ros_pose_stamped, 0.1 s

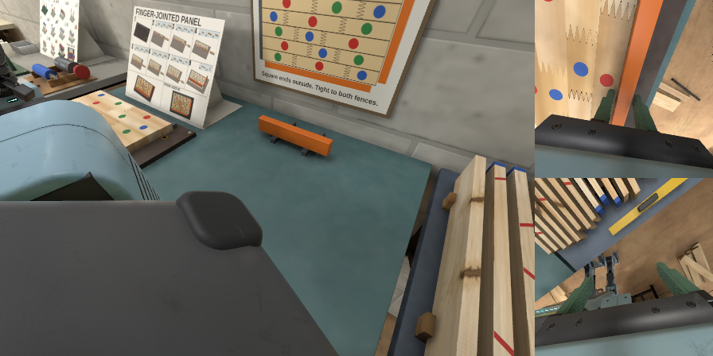R 305 -306 1158, 0 0 -100, 0 -100 0, 110. L -39 818 900, -2 1 -100, -93 -37 1, 32. Base. Head 57 44. Camera 182 69 1240, 39 61 -69, 84 -54 0
right_pose: {position: {x: 0.3054, y: -0.3058, z: 1.1579}, orientation: {x: -1.000, y: 0.000, z: 0.000, w: 0.000}}
right_gripper: {position: 0.1100}
left_pose: {position: {x: -0.0387, y: 0.8178, z: 0.8998}, orientation: {x: 0.828, y: -0.561, z: -0.009, w: 0.001}}
left_gripper: {position: 0.0323}
base: {forward: 0.0000, left: 0.0000, turn_left: 0.000}
head: {pan: 0.998, tilt: 0.765}

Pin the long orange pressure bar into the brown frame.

right_pose: {position: {x: 0.3054, y: -0.3056, z: 1.1579}, orientation: {x: -1.000, y: 0.000, z: 0.000, w: 0.000}}
left_pose: {position: {x: -0.0347, y: 0.8159, z: 0.9163}, orientation: {x: 0.827, y: -0.561, z: -0.011, w: 0.000}}
left_gripper: {position: 0.0437}
base: {forward: -0.0002, left: 0.0001, turn_left: 0.000}
